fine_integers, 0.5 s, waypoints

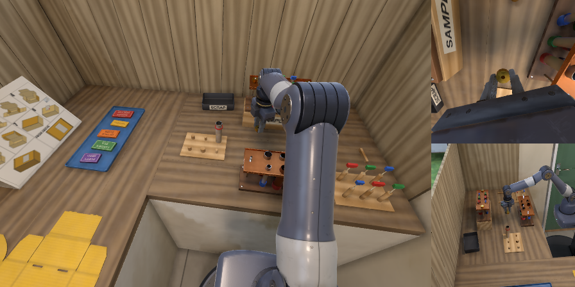R 636 82 145, -1 0 -100, -88 -48 1, 28. Base. Camera 20 167 702, 66 11 -75, 17 -99 0
63562,8211,14471,27000,-15990,-158,2823,0,0,0

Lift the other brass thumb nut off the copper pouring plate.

63571,8226,4080,22989,-21380,-27,2023,-2,25,0
